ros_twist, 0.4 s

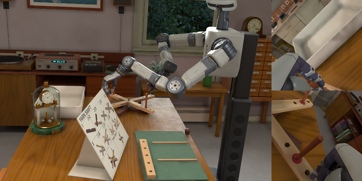R 439 -97 73, 0 0 -100, 90 -44 0, 0, tips 21 44 81, 17 47 124, 7 44 75, -10 40 66, -23 38 60. L 710 152 145, 6 3 -100, -100 0 -6, 0, tips 15 -38 124, 21 -51 126, 4 -56 125, -13 -48 122, -28 -50 109. Base. Camera 509 1983 747, 2 -95 -30, -100 -4 5

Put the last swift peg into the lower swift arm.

right_twist: {linear: {x: -0.001, y: 0.001, z: -0.005}, angular: {x: 0.00, y: 0.00, z: 0.00}}
right_gripper: {position: 0.000}
right_thumb: {thumb_x: 0.000, thumb_y: 0.000, thumb_z: 0.000}
right_index: {index_x: 0.000, index_y: 0.000, index_z: 0.000}
right_middle: {middle_x: 0.000, middle_y: 0.000, middle_z: 0.000}
right_ring: {ring_x: 0.000, ring_y: 0.000, ring_z: 0.000}
right_little: {little_x: 0.000, little_y: 0.000, little_z: 0.000}
left_twist: {linear: {x: 0.000, y: -0.007, z: -0.016}, angular: {x: 0.00, y: 0.00, z: 0.00}}
left_gripper: {position: 0.000}
left_thumb: {thumb_x: 0.000, thumb_y: 0.000, thumb_z: 0.000}
left_index: {index_x: 0.000, index_y: 0.000, index_z: 0.000}
left_middle: {middle_x: 0.000, middle_y: 0.000, middle_z: 0.000}
left_ring: {ring_x: 0.000, ring_y: 0.000, ring_z: 0.000}
left_little: {little_x: 0.000, little_y: 0.000, little_z: 0.000}
cmd_vel: {linear: {x: 0.000, y: 0.000}, angular: {z: 0.000}}
